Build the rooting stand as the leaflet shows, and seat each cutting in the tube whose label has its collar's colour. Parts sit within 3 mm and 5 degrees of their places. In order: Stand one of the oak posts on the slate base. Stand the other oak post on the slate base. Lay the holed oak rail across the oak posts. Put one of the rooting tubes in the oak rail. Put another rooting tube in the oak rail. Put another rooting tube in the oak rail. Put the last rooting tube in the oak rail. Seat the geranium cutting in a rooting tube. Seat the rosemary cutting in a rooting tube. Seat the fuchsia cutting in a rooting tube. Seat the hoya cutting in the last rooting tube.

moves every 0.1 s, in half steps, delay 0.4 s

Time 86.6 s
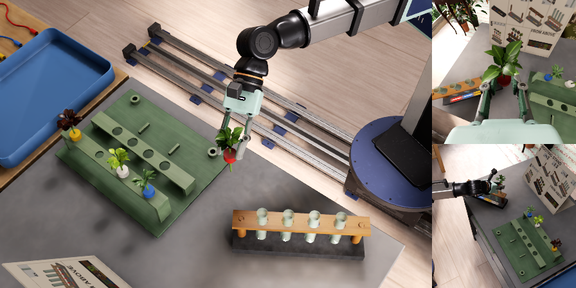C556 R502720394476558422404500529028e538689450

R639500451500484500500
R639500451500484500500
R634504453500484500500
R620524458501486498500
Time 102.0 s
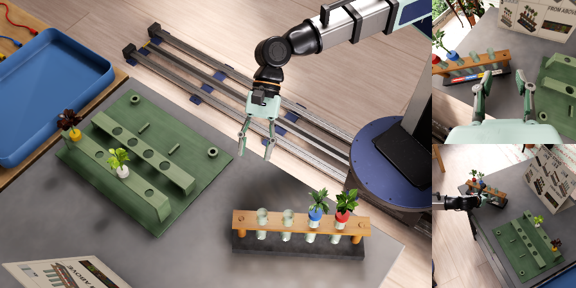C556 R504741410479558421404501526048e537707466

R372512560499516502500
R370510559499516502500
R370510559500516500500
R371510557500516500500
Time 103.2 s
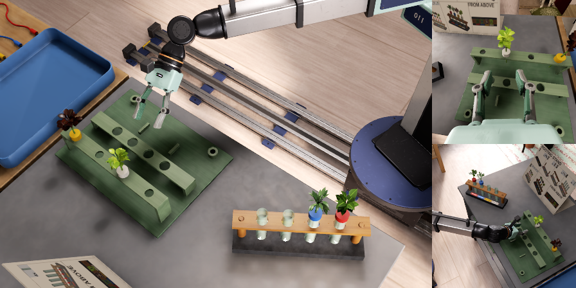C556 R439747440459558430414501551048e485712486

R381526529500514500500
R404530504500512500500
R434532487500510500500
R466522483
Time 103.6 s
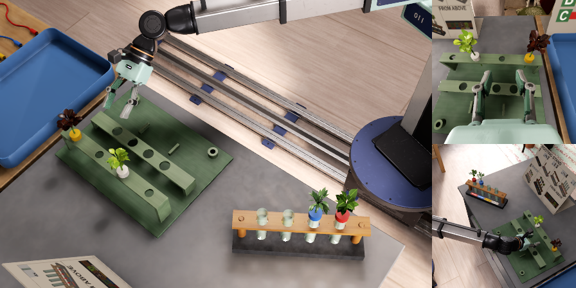C556 R418749450452557433419500558048e467714492

R485512489
hold
hold
hold
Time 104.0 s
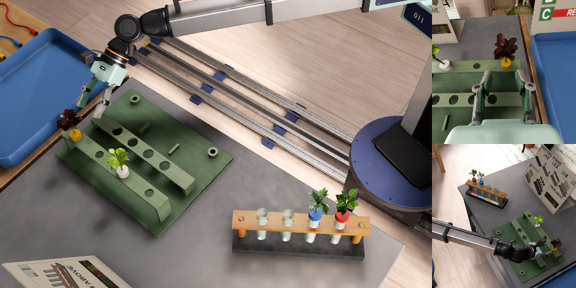C556 R402754450448558437423500564048e456718490

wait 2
R488514486
R476526470
R465538459
R463540456
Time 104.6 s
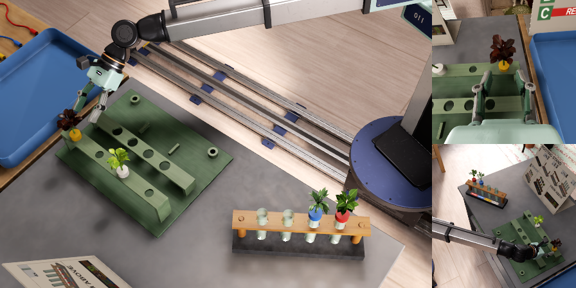C556 R401754450448558437423500564048e456719489

R470532463
R478524471
R487514484
R494508493
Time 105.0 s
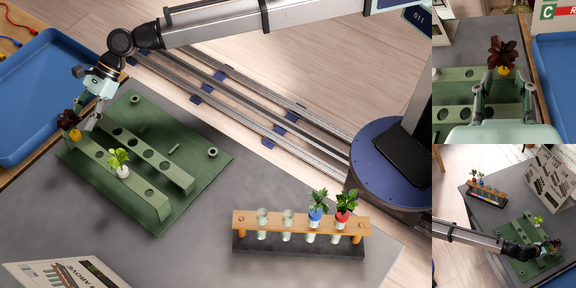C556 R397759445448558437423500564048e451724484

hold
R500502500500500500460
R500500500500500500460
R500500500500500500460
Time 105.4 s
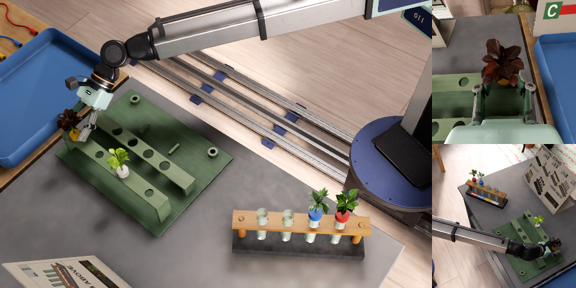C556 R394763441448558437423500564048e448726481

R500500500500500500464
hold
hold
hold
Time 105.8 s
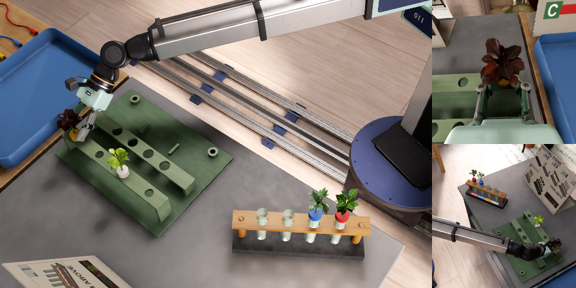C556 R394763441448558437423500564028e448727481

hold
R500476500
R500450500
R500418500
R500400500
R500388500
R502386501
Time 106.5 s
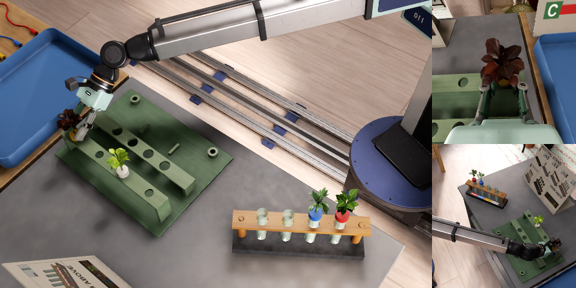C556 R394761441448557437423500564028e448724481

R505384498500496500500
R514384493500492500500
R536394483499490502500
R564410469499488502500
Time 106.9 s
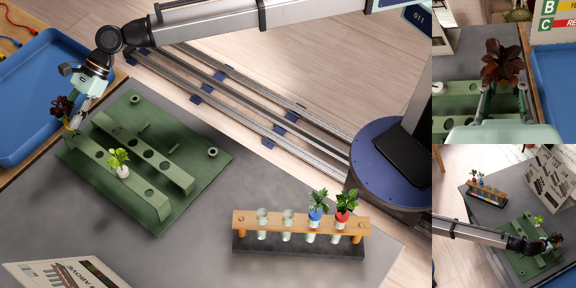C556 R394745441448558437423500564028e448708481

R593438455500486500500
R613466446500484500500
R623486442500484500500
R627496439498484499500
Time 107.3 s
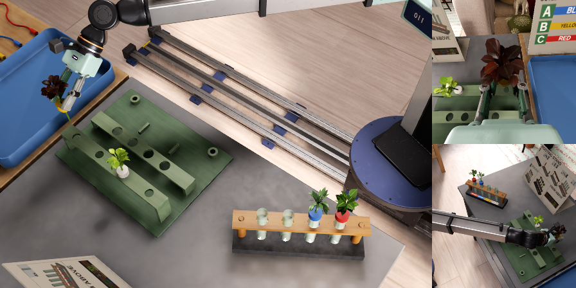C556 R397726439450558435421500561028e451692480

R629500438498484499500
R629500438500484500500
R629500438500484500500
R629500438500484500500
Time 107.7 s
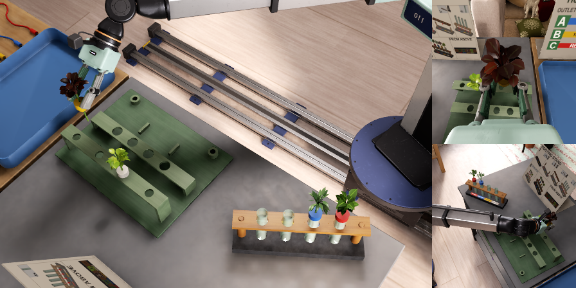C556 R415720430456558431416500554028e467689474

R629500438500484500500
R628500440500484500500
R628500440500484500500
R628500440501484498500
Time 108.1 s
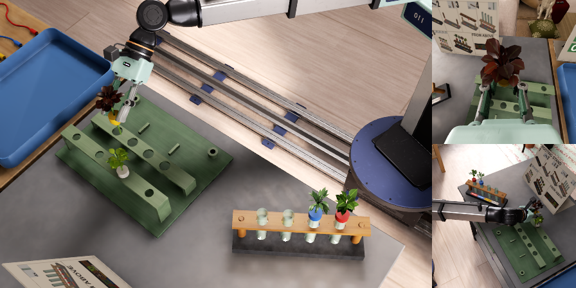C556 R437720420462557427411500546028e485689467

R629500438501484498500
R629500438500484500500
R628500440498484499500
R628500440498484499500
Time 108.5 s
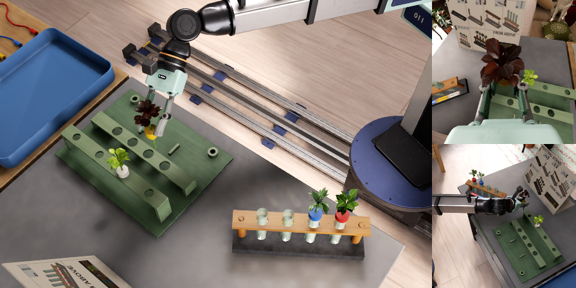C556 R458720410468557424408499538028e502689460

R629500438498482499500
R629500438500484500500
R630500441500484500500
R630500441500484500500
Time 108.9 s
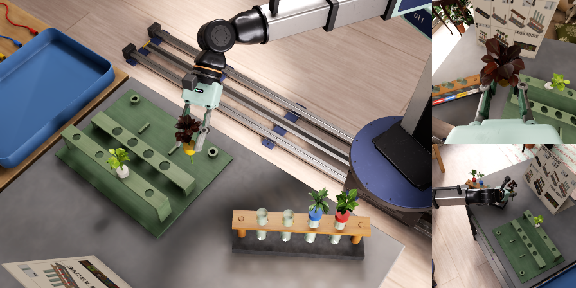C556 R480720399475557422405500530028e519689453

R628500440500484500500
R626506441500484500500
R610526447500484500500
R590548458500486500500
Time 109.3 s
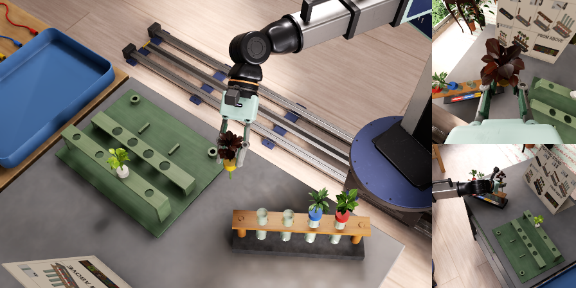C556 R502720389483557420402500521028e535689446

R559562473499488497500
R532562486499492497500
R513542495
R503524499500498500500
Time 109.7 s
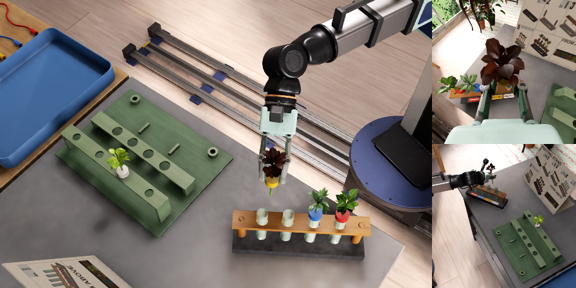C556 R522722379490557419401499512028e549692439

hold
hold
hold
hold
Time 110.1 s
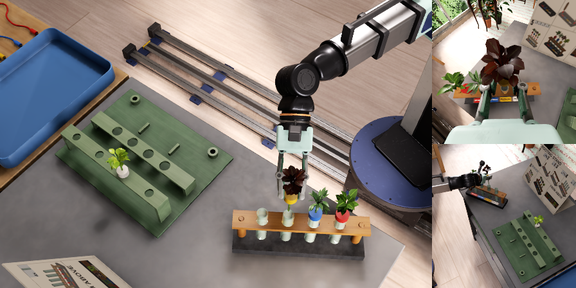C556 R528731376494557418400500508028e551699438

hold
R500514500
R502530501
R502550501
R499560502
R499558502
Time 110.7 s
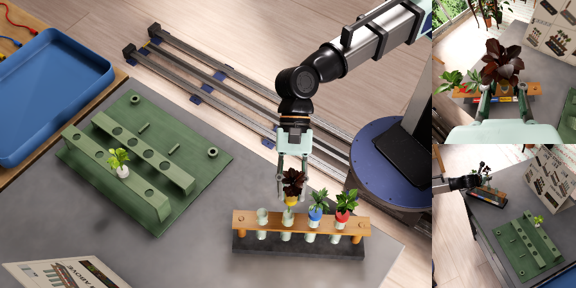C556 R527732376494557418400500508028e551700438

R500552500
R500540500
R500532500
R500526500
